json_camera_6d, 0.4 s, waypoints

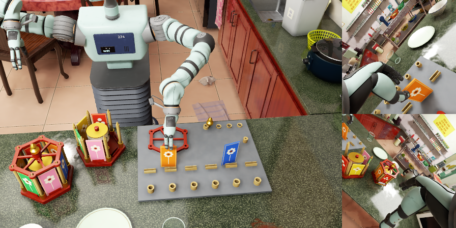R -586 -213 1230, 0 73 68, 8 68 -73, 81, tips 13 -10 103, 18 89 104, 3 90 105. L -9 109 1175, 0 73 68, -1 -68 73, 26, tips 13 -20 104, 18 -59 105, 4 -59 105. Base. Camera 1036, 0 -73 -68
{"right": {"position": [-0.586, -0.213, 1.230], "rotation": [0.997, -0.054, 0.062, 0.082, 0.679, -0.729], "gripper": 0.081, "thumb": [0.013, -0.010, 0.103], "index": [0.018, 0.089, 0.104], "middle": [0.003, 0.090, 0.105]}, "left": {"position": [-0.009, 0.109, 1.175], "rotation": [-1.000, 0.005, -0.010, -0.011, -0.682, 0.731], "gripper": 0.026, "thumb": [0.013, -0.020, 0.104], "index": [0.018, -0.059, 0.105], "middle": [0.004, -0.059, 0.105]}, "base": [0.000, 0.000, 0.000]}

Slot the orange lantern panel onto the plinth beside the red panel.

{"right": {"position": [-0.586, -0.213, 1.230], "rotation": [0.997, -0.054, 0.062, 0.082, 0.679, -0.730], "gripper": 0.081, "thumb": [0.013, -0.010, 0.103], "index": [0.018, 0.089, 0.104], "middle": [0.003, 0.090, 0.105]}, "left": {"position": [-0.010, 0.115, 1.180], "rotation": [-1.000, 0.005, -0.011, -0.012, -0.682, 0.731], "gripper": 0.025, "thumb": [0.013, -0.021, 0.104], "index": [0.018, -0.058, 0.105], "middle": [0.004, -0.057, 0.105]}, "base": [0.000, 0.000, 0.000]}
